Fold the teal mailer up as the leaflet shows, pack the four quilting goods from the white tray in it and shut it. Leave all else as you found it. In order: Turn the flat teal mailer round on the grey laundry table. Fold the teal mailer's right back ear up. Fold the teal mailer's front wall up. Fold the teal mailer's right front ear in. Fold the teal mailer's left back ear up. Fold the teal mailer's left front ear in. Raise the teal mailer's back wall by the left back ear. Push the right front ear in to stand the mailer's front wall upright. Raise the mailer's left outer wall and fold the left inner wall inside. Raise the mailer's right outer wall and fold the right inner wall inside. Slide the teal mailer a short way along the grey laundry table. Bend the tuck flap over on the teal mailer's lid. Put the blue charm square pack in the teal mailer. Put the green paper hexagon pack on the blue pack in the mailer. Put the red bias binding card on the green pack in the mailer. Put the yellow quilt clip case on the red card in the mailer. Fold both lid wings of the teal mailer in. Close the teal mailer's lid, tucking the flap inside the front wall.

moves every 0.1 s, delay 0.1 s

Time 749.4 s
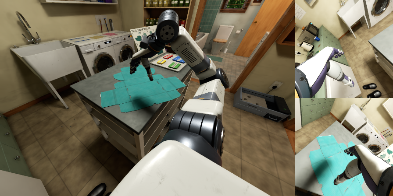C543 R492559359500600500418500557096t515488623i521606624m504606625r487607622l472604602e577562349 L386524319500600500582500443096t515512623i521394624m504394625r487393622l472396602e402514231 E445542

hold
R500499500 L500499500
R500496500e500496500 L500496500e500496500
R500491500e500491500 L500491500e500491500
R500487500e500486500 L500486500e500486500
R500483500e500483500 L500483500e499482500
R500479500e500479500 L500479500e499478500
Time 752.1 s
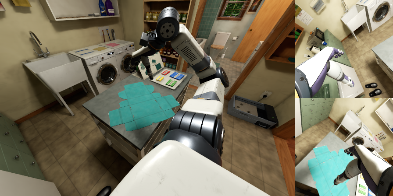C543 R492558359500600500418500557096t515488623i521606624m504606625r487607622l472604602e576561349 L386522319500600500582500443096t515512623i521394624m504394625r487393622l472396602e403513231 E445542

R500479500e500478500 L500478500e500478500
R500478500e500478500 L500478500e500478500
R500479500e500479500 L500479500e500479500
R500479500e500480500 L500480500e500480500
R500480500e500480500 L500480500e500480500
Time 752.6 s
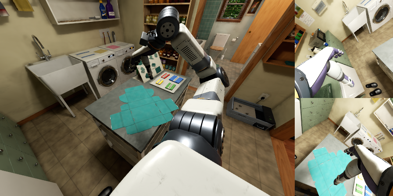C543 R492557359500600500418500557096t515488623i521606624m504606625r487607622l472604602e576561349 L385522319500600500582500443096t515512623i521394624m504394625r487393622l472396602e403513231 E445542

R500481500e500480500 L500480500e499480500
R500481500e501480499 L500481500e498480499
R500483500e501482498 L500484500e497481498
R500487500e501486499 L500488500e497484499
R500492500e501491499 L500492500e498490499
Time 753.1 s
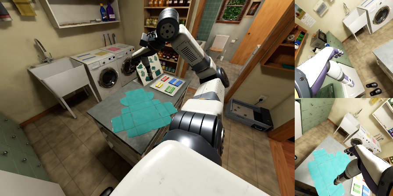C543 R492558359500600500418500557096t515488623i521606624m504606625r487607622l472604602e577562349 L386523319500600500582500443096t515512623i521394624m504394625r487393622l472396602e402513231 E445542

L500496500
hold
hold
B500498500
B500492500
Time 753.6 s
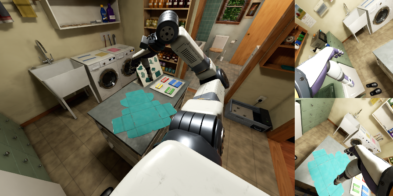C543 R492560359500600500418500557096t515488623i521606624m504606625r487607622l472604602e577563348 L386524319500600500582500443096t515512623i521394624m504394625r487393622l472396602e402514230 E445542

B500483500
B500474500
B500466500
B500458501
B500451501
